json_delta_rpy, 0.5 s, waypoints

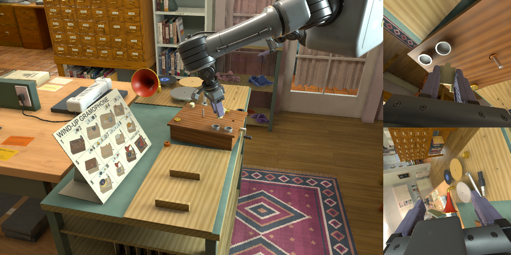R 506 -258 345, 88 -2 -47, -47 -7 -88, 94. L 399 177 162, -11 -28 -95, 92 -38 0, 30. Base. Camera -389 1195 798, 60 -64 -49, -73 -68 -1

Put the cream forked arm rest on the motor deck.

{"right": {"position": {"x": -0.2, "y": -0.2, "z": 0.2}}, "left": {"position": {"x": -15.8, "y": -55.3, "z": -12.0}, "rotation": {"roll": -18.2, "pitch": 7.5, "yaw": 29.9}, "grip": 0.00}, "base": {"forward": -0.1, "left": 0.0, "turn_left": 0.0}}
